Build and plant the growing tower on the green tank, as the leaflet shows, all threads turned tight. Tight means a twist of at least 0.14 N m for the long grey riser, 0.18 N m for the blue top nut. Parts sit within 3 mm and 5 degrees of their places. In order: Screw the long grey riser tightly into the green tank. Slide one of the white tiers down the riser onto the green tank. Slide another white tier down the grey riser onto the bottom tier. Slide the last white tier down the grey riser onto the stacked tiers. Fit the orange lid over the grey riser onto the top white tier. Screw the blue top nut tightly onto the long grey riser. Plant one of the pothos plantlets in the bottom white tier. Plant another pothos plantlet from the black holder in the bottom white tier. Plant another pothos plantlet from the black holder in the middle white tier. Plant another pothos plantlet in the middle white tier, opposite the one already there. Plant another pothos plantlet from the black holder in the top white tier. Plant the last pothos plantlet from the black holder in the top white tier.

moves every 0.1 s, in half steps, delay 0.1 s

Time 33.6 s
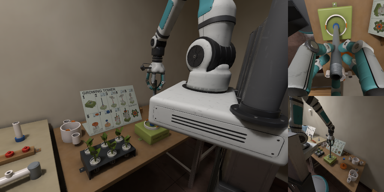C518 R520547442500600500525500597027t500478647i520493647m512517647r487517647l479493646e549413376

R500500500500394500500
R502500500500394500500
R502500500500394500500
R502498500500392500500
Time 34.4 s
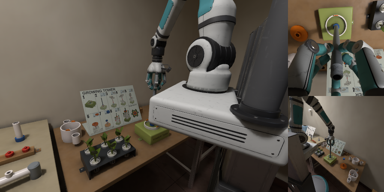C518 R520547442500600500403500522027t500478647i520493647m512517647r487517647l479493646e549413376

R502500500500394500500
R502498500500394500500
R502498500500394500500
R500500500500394500500
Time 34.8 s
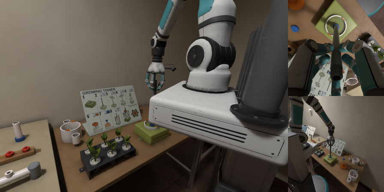C518 R520547442500600500416500446027t500478647i520493647m512517647r487517647l479493646e549413376

R500500500500394500500
R502498500502392500500
R502498500502400500500t500503500i497501500m498497500r502498500l502501500
R502500498500416500500t500505500i495502500m497496500r503496500l504501500
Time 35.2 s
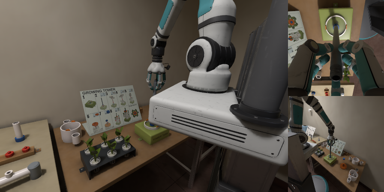C518 R520547442500600501480500402027t500478647i520493647m512517647r487517647l479493646e549413375

R500500498500438500500t500505500m497495500r503496500
R500500500500470500500t500505500i495502500m497495500r503496500l504501501
Ri495502500m497495500r501500500l504502501
Rt500500499i499500499m500499499r500500499l502501500
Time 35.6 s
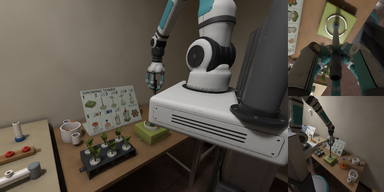C518 R520547442500600500516500401018t500483647i516495647m510513648r489514648l483494647e549413375

R502500500t500505497i494502496m495493495r505493496l506502496
R502500500500514500500t500511494i487504491m491487490r510486491l513504491
R502500500500540500500t500516491i479507486m486481485r514481486l521507486
R502498500500568500500t500517490i478507485m485480484r515480484l522507485
R502498500500590500500
